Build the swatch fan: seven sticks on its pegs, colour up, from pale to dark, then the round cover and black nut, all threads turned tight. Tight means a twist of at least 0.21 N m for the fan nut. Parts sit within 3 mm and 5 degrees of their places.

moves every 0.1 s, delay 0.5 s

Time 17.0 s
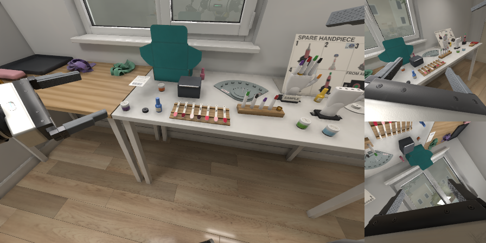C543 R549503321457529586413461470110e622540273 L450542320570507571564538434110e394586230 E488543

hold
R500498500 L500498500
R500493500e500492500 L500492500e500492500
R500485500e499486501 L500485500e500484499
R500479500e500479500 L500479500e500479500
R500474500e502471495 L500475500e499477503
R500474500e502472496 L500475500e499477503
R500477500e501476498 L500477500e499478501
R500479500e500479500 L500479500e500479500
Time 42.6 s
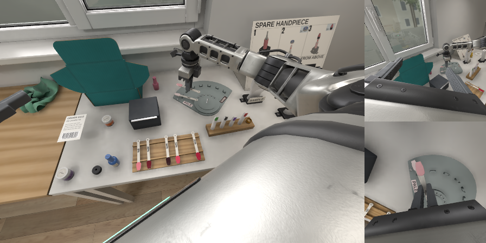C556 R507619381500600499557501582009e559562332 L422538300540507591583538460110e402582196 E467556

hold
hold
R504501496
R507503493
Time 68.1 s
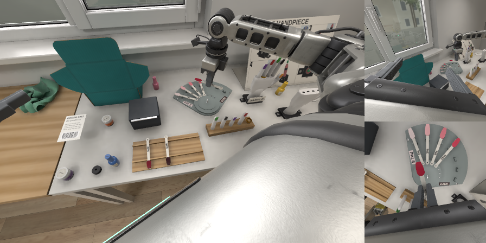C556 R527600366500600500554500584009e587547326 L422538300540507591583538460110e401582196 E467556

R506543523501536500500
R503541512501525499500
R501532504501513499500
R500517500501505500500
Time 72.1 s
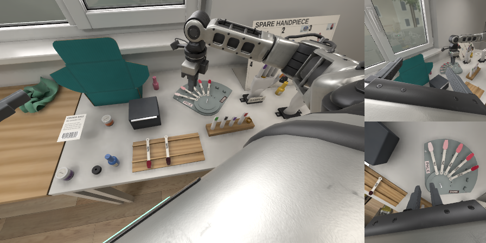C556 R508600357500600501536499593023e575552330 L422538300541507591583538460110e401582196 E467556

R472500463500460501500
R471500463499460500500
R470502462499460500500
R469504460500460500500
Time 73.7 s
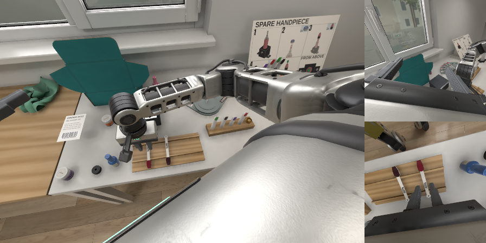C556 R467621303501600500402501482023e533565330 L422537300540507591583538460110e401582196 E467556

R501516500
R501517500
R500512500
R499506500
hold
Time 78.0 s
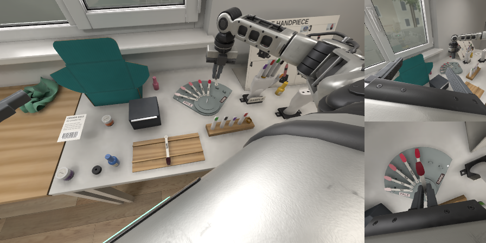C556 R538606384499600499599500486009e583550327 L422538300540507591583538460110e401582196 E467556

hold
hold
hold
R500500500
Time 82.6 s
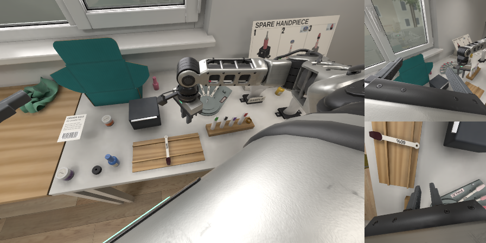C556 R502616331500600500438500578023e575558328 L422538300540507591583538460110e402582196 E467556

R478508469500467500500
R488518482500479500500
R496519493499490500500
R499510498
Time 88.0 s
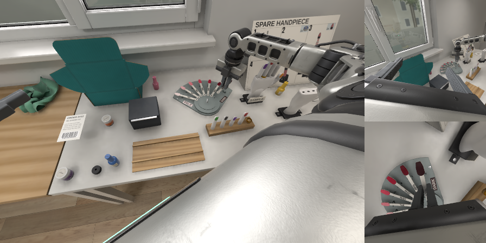C556 R551621383500600499567500426009e588553322 L422537300540507591583538460110e401582196 E467556

R499500499
R495502496
R492504494
R493504495
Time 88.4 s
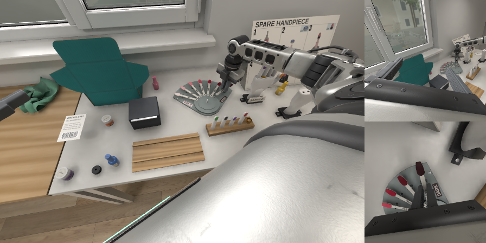C556 R551625383500600500563500422009e586555323 L422537300540507591583539460110e401582196 E467556

R498504498
R500505500
R500505500
R500505500
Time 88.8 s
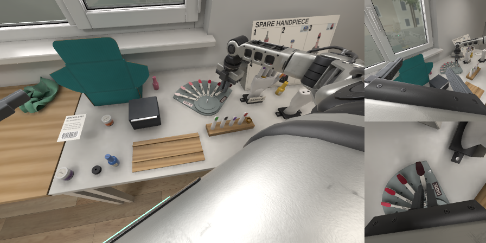C556 R550626382500600500563500422009e586555322 L422537300540507591583538460110e401582196 E467556

R500504500
R500503500
hold
hold
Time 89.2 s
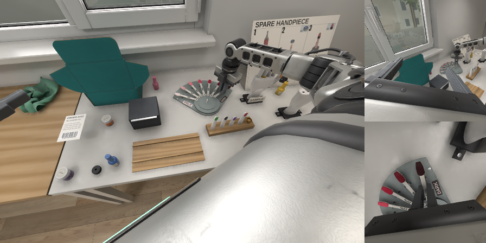C556 R549628382500600500563500422009e586556322 L422537300541507591583538460110e401582196 E467556

hold
R500500500500500500514
hold
hold
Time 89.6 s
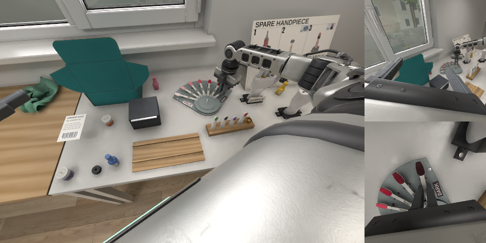C556 R549629382500600500563500423009e586556322 L422537300541507591583538460110e401582196 E467556

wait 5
R500492500500499500500
R500479500500498500500
R499465500502495499500
R498454499503489497500
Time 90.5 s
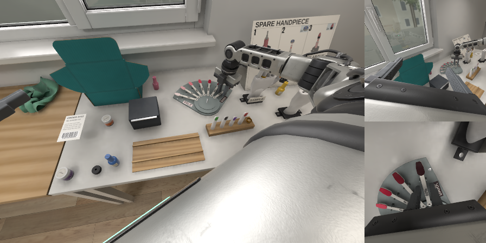C556 R549629382500600500563500423023e586556322 L422537300541507591583538460110e401582196 E467556

R497448497504484496500
R495446495505481495500
R493447492506479495500
R489449489507477495500
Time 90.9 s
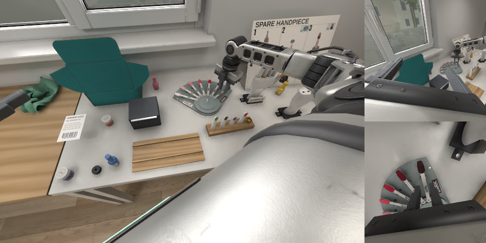C556 R549623381500600500565500424023e587555322 L422537300541507591583538460110e401582196 E467556

R484453484508476496500
R479457478508476497500
R474466472508476497500
R468477468508476498500
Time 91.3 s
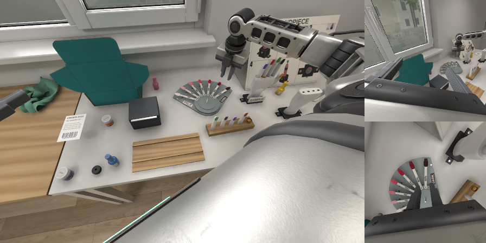C556 R546598379506599510584500446023e593545321 L422537300541507591583538460110e401582196 E467556

R465487464508477499500
R463495462508478500500e497499503
R462500461507480501500e493505506
R463501462506482501500
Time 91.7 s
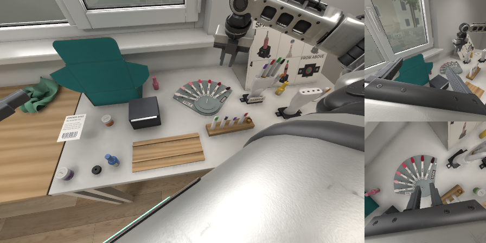C556 R538579370505597525598500480023e596539320 L422537300541507591583538460110e401582196 E467556

R468502466504486501500
R475504475503491501500
R485505485501496501500
R494503494
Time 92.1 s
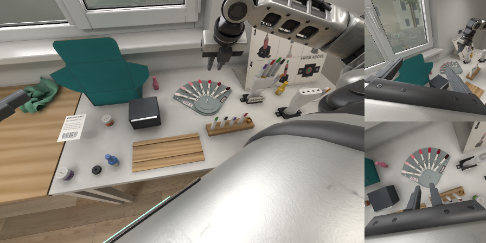C556 R522576354495593538599500513023e594540321 L422538300541507591583539460110e401582196 E467556

R499501499
hold
hold
B500500502
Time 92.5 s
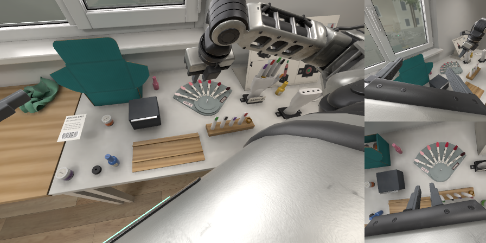C556 R512577343489590541596500527023e588545325 L422538300540507591583538460110e401582196 E467556

B500500507
B500500516
B500500525
R499500500 B500500534
B500500541
L499500499 B500500548
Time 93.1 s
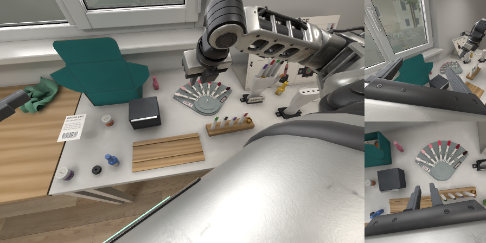C556 R511577342488591541596500527023e587546326 L422538300540507591583538460110e401582196 E467556

B500500555
B500500562
R499500500500499500500 B500500567
B500500571
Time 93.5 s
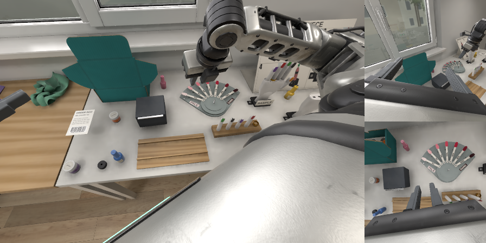C556 R511577342488591541596500527023e587546326 L422538300540507591583538460110e401582196 E467556

B500500575
B500500579
B500500581
B500500582
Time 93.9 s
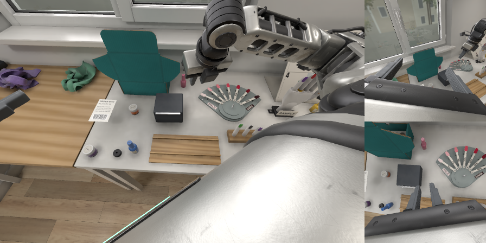C556 R511577342488591541596500527023e587546326 L422538299540507591583538460110e401582196 E467556

B500500582
B500500582
B500500581
B500500578
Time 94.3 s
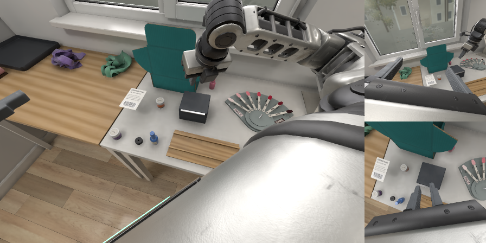C556 R511577342488591540596500528023e587546326 L422538299540507591583538460110e401582196 E467556

B500500575
B500500571
B500500566
B500500560
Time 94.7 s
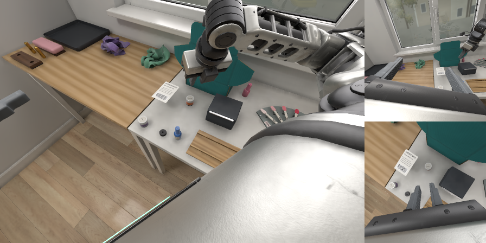C556 R511577342488591540596500528023e587546326 L422538299541507591583538460110e401582196 E467556

B500500553
B500500546
B500500539
R501500500 B500500532
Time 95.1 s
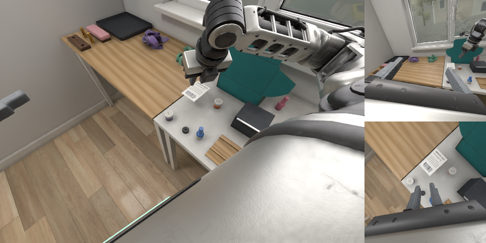C556 R511577342488591540596500528023e587546326 L422538299541507591583538460110e401582196 E467556

B500500524
L501500501 B500500515
R501500500500501500500
B494500501
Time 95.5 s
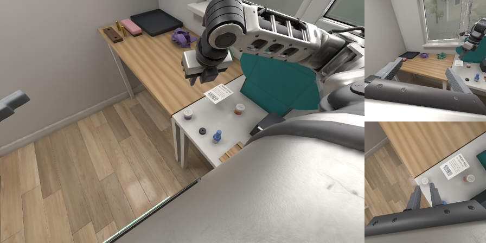C556 R511577342488591540596500528023e585546327 L422538299541507591583538460110e402582194 E467556

B482500500
B468500500
B456500500
B447500500
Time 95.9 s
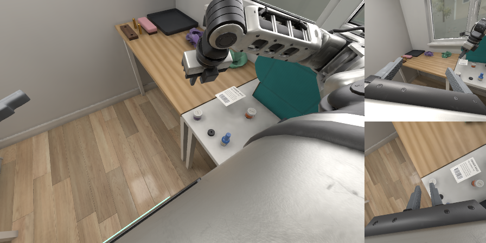C556 R511577342488591540596500528023e587546326 L422538300541507591583538460110e401582196 E467556

B441500500
B438500500
B438500500
B442500500
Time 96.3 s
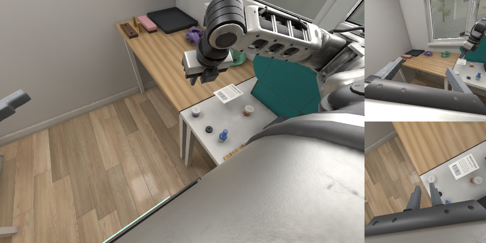C556 R511578342489591540596500527023e587546325 L422538300541507591583538460110e402582196 E468556

B450500500
B460500500
B471500500
B485500500
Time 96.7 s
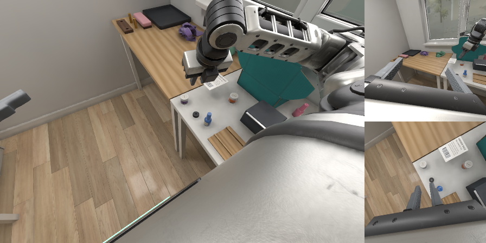C556 R511577342488591541596500527023e587546326 L422538300541507591583538460110e401582196 E467556

B496500499
B501500494
B501500487
B500500480
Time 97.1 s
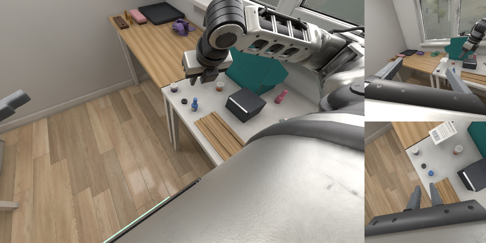C556 R511577342488591541596500527023e587546326 L422537300540507591583539460110e401582196 E467556

L501499500 B499500473
R501500500 B499500466
B500500459
L501500500 B500500453
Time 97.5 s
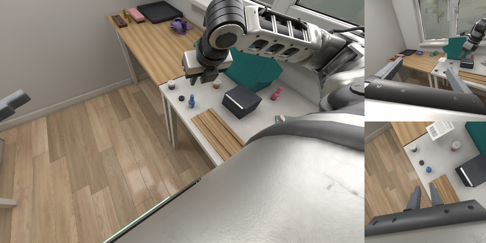C556 R511578342489591541596500527023e588546325 L422538300540507591583538460110e401582196 E467556

B500500448
B500500443
L500500500 B500500437
B500500432
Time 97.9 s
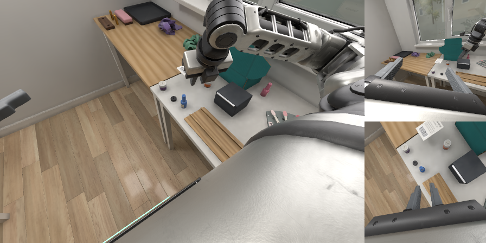C556 R511577342489591541596500527023e587546325 L422537300541507591583538460110e401582196 E467556

B500500429
R501500500 L501500500 B500500426
B500500422
B500500419
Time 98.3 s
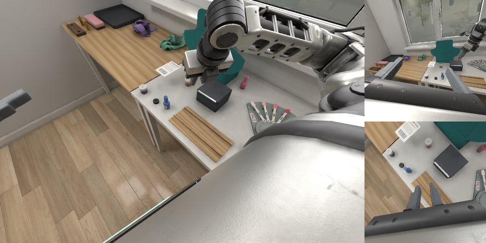C556 R511577342488591541596500527023e587546325 L422537300541507591583538460110e401582196 E467556

B500500418
B500500417
B500500416
B500500416
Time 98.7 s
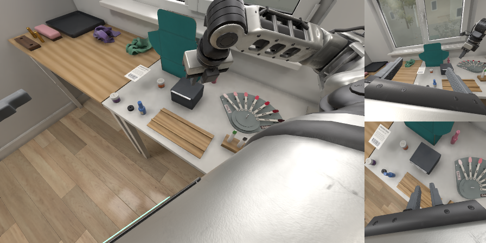C556 R511577342488591541596500527023e591546323 L422538300541507591583538460110e401582199 E467556

L500500500 B500500416
B500500417
B500500419
B500500421
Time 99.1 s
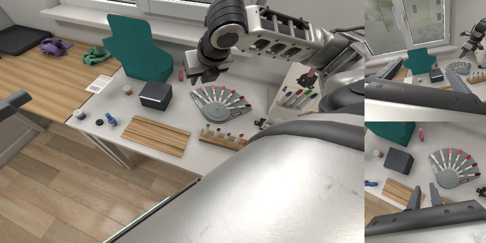C556 R511577342488591541596500527023e588546325 L422538300541507591583538460110e401582196 E467556

B500500424
B500500428
B500500432
B500500435
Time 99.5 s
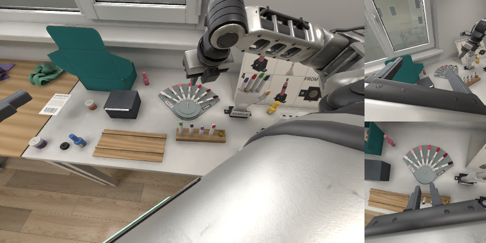C556 R511577342488591541596500527023e588546325 L422538300541507591583538460110e401582196 E467556

B500500440
B500500446
R499500500 L499500499 B500500452
B500500457
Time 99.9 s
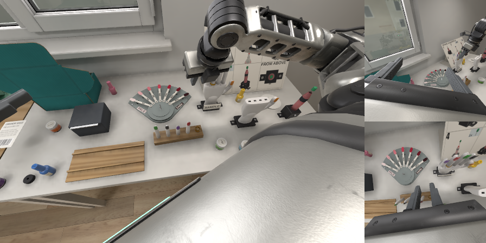C556 R511577342488591541596500527023e587546325 L422538300541507591583538460110e401582196 E467556

B500500463
B500500470
B500500477
B500500484
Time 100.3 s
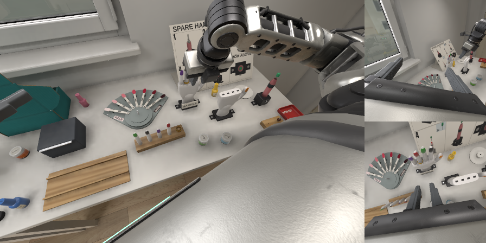C556 R511577342488591541596500527023e587546325 L422538300541507591583538460110e401582196 E467556

R499500500 L499500499 B500500491
hold
hold
hold
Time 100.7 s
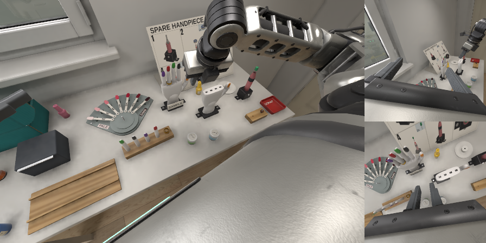C556 R511577342488591541596500527023e587546325 L422538300540507591583538460110e401582196 E467556

hold
R507500509499500500500
R515500520498500500500
R523500530497499499500
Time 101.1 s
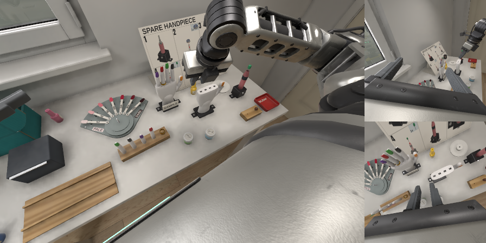C556 R511577342488591541596500527023e587546326 L422538300540507591583538460110e401582196 E467556

R527500537496499499529
R530500541495499498500
R532500542494499498500
R532500542494499498500
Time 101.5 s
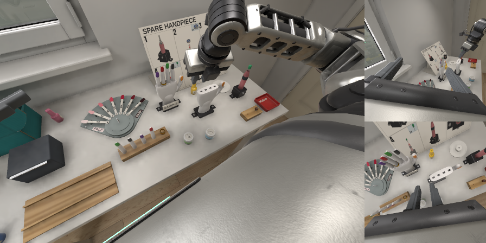C556 R514577346489591539596500527023e591543323 L422538300541507591583538460110e401582196 E467556

R531501541494499498500
R531504541493499498500
R530509541493499498500
R529517540494499498500
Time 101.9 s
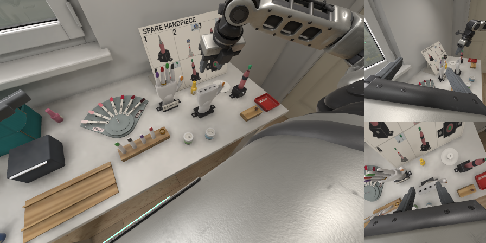C556 R525577361490594533596500529052e597538319 L422538300541507591583538460110e401582196 E467556

R527524537494499497500
R523533531494499497500
R519541525495499497500
R514547518495499497500
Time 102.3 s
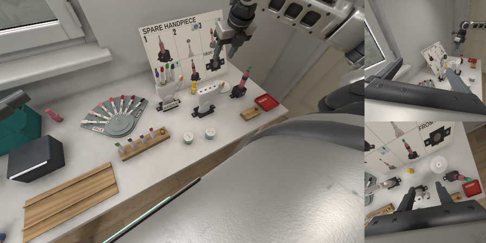C556 R540579381492597522595501530052e595539320 L422538300540507591583538460110e401582196 E467556

R508551512496500498500
R503553506497500498500
R501551502
R500541500e491512501
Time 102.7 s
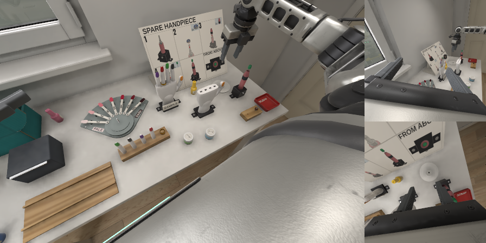C556 R549591394495599513595501531052e590543324 L422538300540507591583538460110e401582196 E467556

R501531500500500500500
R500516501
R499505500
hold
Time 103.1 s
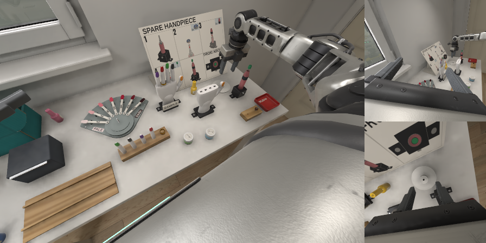C556 R553612398497600507595500532052e581551328 L422538300540507591583538460110e401582196 E467556

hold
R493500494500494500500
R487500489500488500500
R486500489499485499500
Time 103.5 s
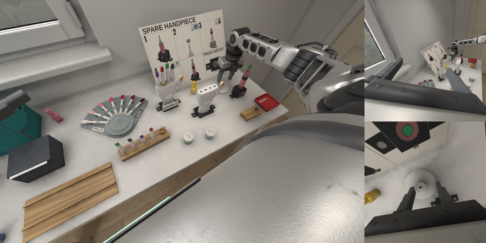C556 R553623399497600507595500532052e577555328 L422538300540507591583538460110e401582196 E467556

R488500491499483499500
R489500492500482500500
R491500492500482500500
R491501492499482500500
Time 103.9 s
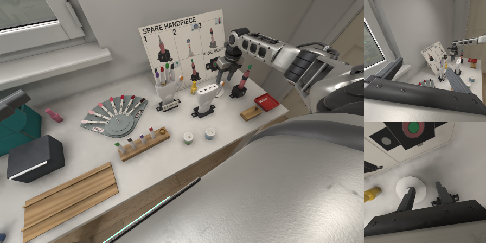C556 R551623397497600507593500538052e578555328 L422538300541507591583538460110e401582196 E467556

R490502492499482500500
R492509494500483500500
R494515496500485500500
R497517498500491500500
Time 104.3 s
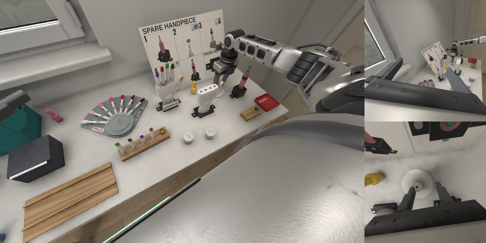C556 R545623393496600505578500562052e580555327 L422538300541507591583538460110e401582196 E467556

R499515499
R500509499
hold
hold
